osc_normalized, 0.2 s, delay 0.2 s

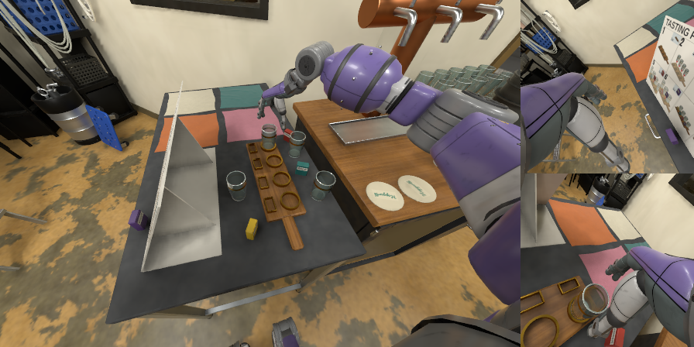R 627 -241 991, 0 0 -100, 90 44 0, 86, tips 15 -3 125, 23 100 126, 6 97 125, -10 41 66. L 450 300 1183, 0 0 -100, -100 0 0, 96, tips 15 12 123, 21 -106 124, 4 -106 125, -13 -107 122. Base. Head -20 50. Camera 153 -26 1326, 61 -22 -77, -34 -94 0

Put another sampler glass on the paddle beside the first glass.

[-0.101, -0.170, -0.001, -0.002, -0.005, 0.127, -0.85, 0.000, 0.000, 0.000, 0.000, 0.000, 0.000, 0.000, 0.000, 0.000, 0.000, 0.000, 0.008, 0.000, 0.000, 0.000, 0.000, 0.000, 0.000, -1.00, 0.000, 0.000, 0.000, 0.000, 0.000, 0.000, 0.000, 0.000, 0.000, 0.000, 0.000, 0.000, 0.000, 0.000, 0.000, 0.000, 0.000]
